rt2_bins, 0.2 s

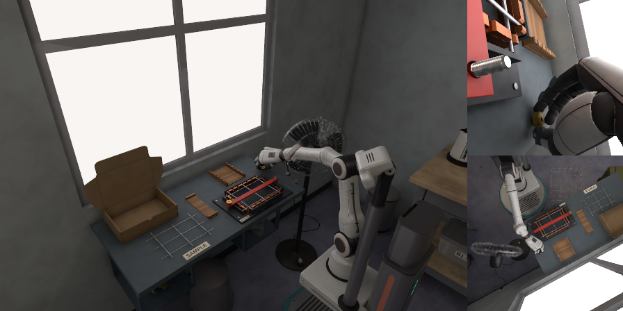R 758 -150 23, 51 -34 -79, 73 66 19, 14, tips 19 51 174, 34 90 178, 9 81 175, -14 59 82, -31 58 74. Base. Camera -381 1093 1101, 65 -56 -51, -66 -75 0

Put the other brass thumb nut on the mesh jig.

0 128 128 134 128 128 128 255 127 121 131 129 132 130 128 130 130 127 128 127 128 128 127 128 128 128
